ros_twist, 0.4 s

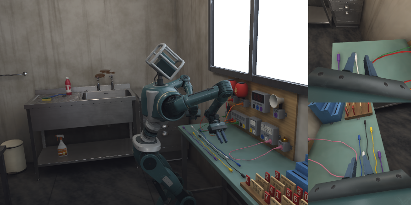R 352 -275 93, 10 -75 -65, -99 -13 0, 20. L 349 277 87, 24 72 -65, 94 -33 -2, 27. Base. Camera -369 -1802 717, 19 96 -22, 98 -20 -4

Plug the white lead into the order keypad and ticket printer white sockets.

right_twist: {linear: {x: -0.004, y: -0.050, z: -0.042}, angular: {x: -0.06, y: 0.00, z: -0.17}}
right_gripper: {position: 0.020}
left_twist: {linear: {x: -0.008, y: 0.006, z: -0.029}, angular: {x: 0.02, y: -0.03, z: 0.13}}
left_gripper: {position: 0.027}
cmd_vel: {linear: {x: 0.000, y: 0.000}, angular: {z: 0.000}}
